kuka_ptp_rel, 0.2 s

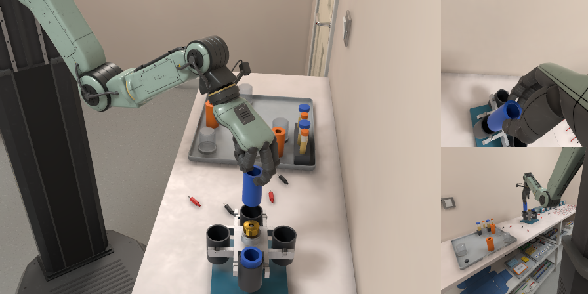R joints -26 28 96 -10 -88 14, 675 266 239, 0 0 -100, 99 15 0, 33, tips 20 31 148, 31 83 150, 8 83 149, -13 52 67. Torso joints 817. Base. Camera 1317 -233 883, -68 44 -58, 54 84 0

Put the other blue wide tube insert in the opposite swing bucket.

PTP_REL {A1 -0.13, A2 -1.08, A3 -1.58, A4 -0.12, A5 2.59, A6 0.57}
GRIP(17.6)
